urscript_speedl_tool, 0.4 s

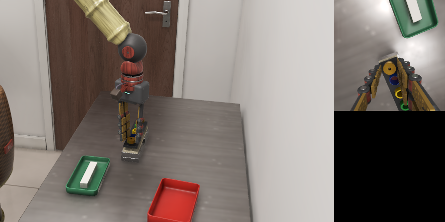R -74 656 1144, 1 100 -1, -89 1 45, 33. Camera 747, 2 45 90, 100 -5 0

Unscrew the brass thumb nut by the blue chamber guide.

speedl(in_tool([0.001, -0.001, 0.001, 0.00, 0.01, 2.21]), a=5)
rq_move(190)
